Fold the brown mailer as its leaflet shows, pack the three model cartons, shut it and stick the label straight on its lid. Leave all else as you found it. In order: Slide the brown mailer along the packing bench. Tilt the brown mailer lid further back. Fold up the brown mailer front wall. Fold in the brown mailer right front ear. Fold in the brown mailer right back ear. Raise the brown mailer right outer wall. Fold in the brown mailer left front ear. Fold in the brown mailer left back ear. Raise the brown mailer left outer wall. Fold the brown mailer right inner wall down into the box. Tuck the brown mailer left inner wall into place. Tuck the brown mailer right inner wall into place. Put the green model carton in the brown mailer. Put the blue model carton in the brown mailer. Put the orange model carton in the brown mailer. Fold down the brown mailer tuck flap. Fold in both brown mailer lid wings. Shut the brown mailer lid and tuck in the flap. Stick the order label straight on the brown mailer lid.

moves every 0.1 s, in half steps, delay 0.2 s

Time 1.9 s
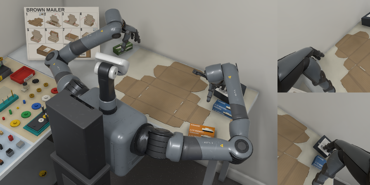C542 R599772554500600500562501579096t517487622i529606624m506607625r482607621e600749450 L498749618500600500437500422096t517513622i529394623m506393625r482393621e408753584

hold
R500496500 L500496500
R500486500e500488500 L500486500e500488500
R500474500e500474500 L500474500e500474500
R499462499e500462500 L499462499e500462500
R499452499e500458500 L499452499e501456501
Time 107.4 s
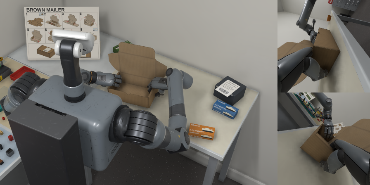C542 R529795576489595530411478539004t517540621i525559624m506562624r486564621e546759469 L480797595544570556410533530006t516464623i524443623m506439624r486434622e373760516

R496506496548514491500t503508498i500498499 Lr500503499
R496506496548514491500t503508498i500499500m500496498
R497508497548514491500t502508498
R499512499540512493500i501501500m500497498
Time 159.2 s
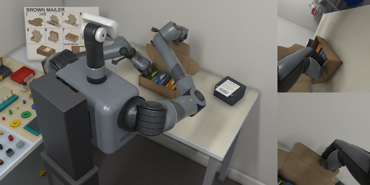C542 R554739612510594532550468580000t517540623i524553624m506553625r487540561e561734495 L517789610524590535416501555003t516464623i524444625m506444625r487460559e407749570

R500552497548500469500e498556448
R506568503546500471500r500501498e487554457
R510582510545500469500e483544472
R513588517545502469500e482524492
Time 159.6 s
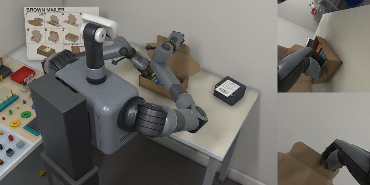C542 R553741610529572563539431561000t517542622i524556625m506555625r487541558e562746484 L517789610524590536416501555003t516464623i524444625m506444625r487458557e407749570

R516584523546500471500e481502520
R515572522541498473500
R500530500517498489500
R484488474490498507500t504527486i499485493r500501500
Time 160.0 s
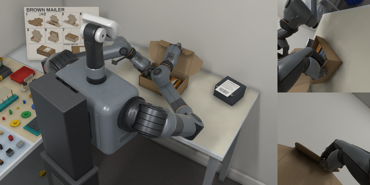C542 R555754614543538582521407532000t516541623i524555625m506556625r487542556e559751482 L517789610524590536416501555003t516464623i524444624m506444625r487458557e407749570

R472468458478498515500
R471464454477498516500
R471468454477500516500
R472474455477500513500t505528486i499487494m500485492e501518466
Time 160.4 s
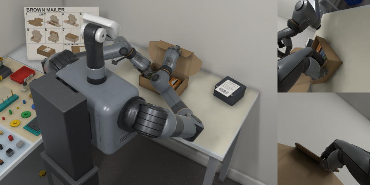C542 R553753609543535583519406530000t516540623i524554625m506555625r486543556e559753479 L517789610524590536416501555003t516464623i524444624m506444625r487458557e407749570

R481488471486500508500e502508482 L497504500
R493496490t503521491i499490496m500489495 L499498499t505478491i499512496m500511495r500499500
Rt501507498i500496499m500496499 Lt501492498i500504499m500504499
Rt500499500i500501500m500501500 Lt499500500i500500499m500499500r500501500
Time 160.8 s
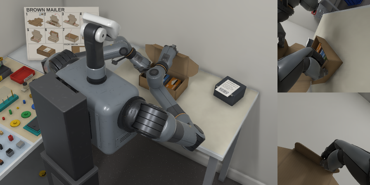C542 R547747600539550578526413542000t516541622i524555624m506555625r486543556e560757472 L517789610524590535416501555003t516464623i524444625m506444625r487458557e407749571

Rt500499500 Lt499501500i500499500r500501500
R500502500t500498499i500501499m500502499 Lt500501499i500498499m500498499
Rt500498500i500502500 Lt500502500i500498500m500498500
Rt500494500i501505500m500506500r500499502 Lt500505500i501495500m500494500r500500502
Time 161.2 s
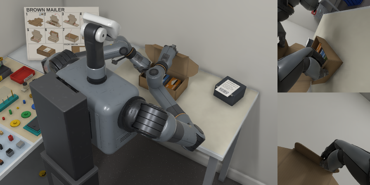C542 R547747600539550577527414543001t516539623i524557625m506556626r486543556e560757472 L517788610523591535416501555007t516466624i524442625m506442625r487458557e407749571

Rt500489501i501511500m500512500r500499505 Lt500509500i501491500m500491500r500501505
Rt500490501r500497506 L500498500t500507500r500501505
Rm500506499r500498506 Lr500501506
Rt500497500m500501500r500499505 Lr500500505
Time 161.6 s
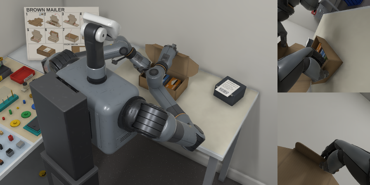C542 R547748600539550577527414543014t516533623i525562625m506563625r487542559e560757472 L517788610523591535416501555018t516471624i525437625m506436625r487459559e407749571

Lr500500504
Rr500500502
hold
Rr500500501
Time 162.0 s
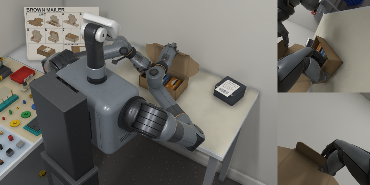C542 R547748600539550577527414543026t516527623i525568624m506569625r487540565e560757472 L517788610523591535416501555026t516475624i525432624m506432625r487459566e407749571

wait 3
R500498497 L500494500
R491494484 L500458500
R481488471 L499422501497496500500t501501500i500499500m500499500e499482514
R476484462 L491428505487484501500e500486511
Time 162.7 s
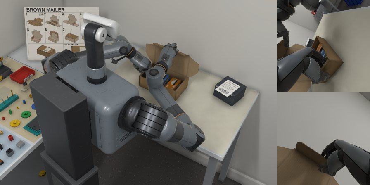C542 R547747600539550577527414543026t516526623i525568624m506569625r487540567e560757471 L517787610523591535416501555027t516475624i525432624m506432625r487460567e407749571

R482486460498500504500t501498500i500501500m500501499 L481456512476472503500e498492504
R520496454493496522500 L477474519469462504500
R559504448487490542500e531498428 L474480522465458503500
R579508441485488552500e543488417 L474482519465458503500
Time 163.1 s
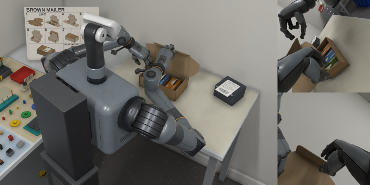C542 R543745592536552577529415544027t517525623i526569625m506569624r487540567e560759467 L514774612518595527409505541028t517476624i526431624m506431625r487460567e407746573

R579508441484488553500e543478420 L474482519466460504500
R577512456487492553500e535476435 L474484519466460504500
R577518477491496555500e529474454 L472484520466458502500
R579526500494502555500e518482478 L471486522466458502500
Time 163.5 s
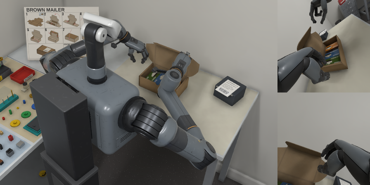C542 R558747579507569572554436556029t517524623i526569625m506570624r487540567e568757451 L508770615510599505401509510028t517476624i526431624m506431625r487460567e406745573

R580530516496508555500e511488500 L471484522465460503500
R580532521496510555500e509488513 L471484522465460503500
R580532524498510557500e512484516 L474484522466458502500
R578532523498512557500 L488488525472458493500
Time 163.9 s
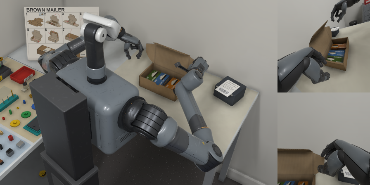C542 R574753580479568570575466556029t517524623i526569625m506570624r487540567e572753445 L502767619510598482403506477028t517476624i526431624m506431625r487460567e404745572

R576530520497510552500 L503492530478458482500
R546520512497506532500 L510494532481456477500
R517506503 L510492532484454477500
L510492529484454477500
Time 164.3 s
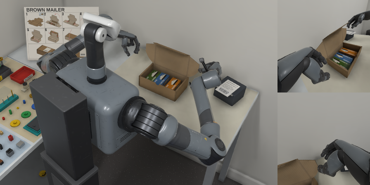C542 R590759585459557571586499551029t517524623i526570625m506570624r487540567e575749449 L501764624526591467415505447028t517476624i526431624m506431625r487460567e403746571

L510492529483456475500
L512494530483456475500
L513496532481454477500
L513496529481454477500
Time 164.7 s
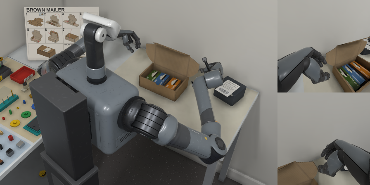C542 R590759585458557571586500551029t517524623i526570625m506570624r487540567e575748450 L504762631552579469439509421028t517476624i526431624m506431625r487460567e403752566

L513494526484456477500
L512494525484458477500
L512496522484462480500
L509496516491474487500
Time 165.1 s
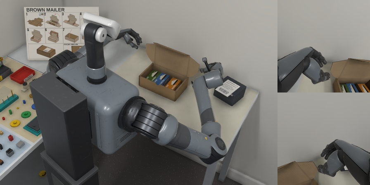C542 R590759585458557571586500551029t517524623i526570625m506570624r487540567e575748450 L508760638574565480470505405028t517476624i526431624m506431625r487460567e407760560

L504498507497486494500
hold
L500500500
hold
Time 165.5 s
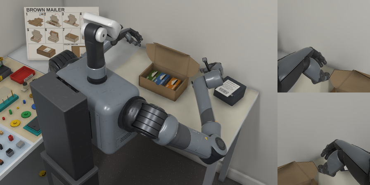C542 R590759585458557571586500551029t517524623i526570625m506570624r487540567e575748450 L510759641581557489486500401028t517476624i526431624m506431625r487460567e413765556

hold
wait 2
R491502519500498500500 L520502495
R480504537t500501500i500499500m500498500 L540504490500502500500t500499500
R473504539500498500500t500504500m500499500 L544502486t500495499i500502500m500502499r500500499
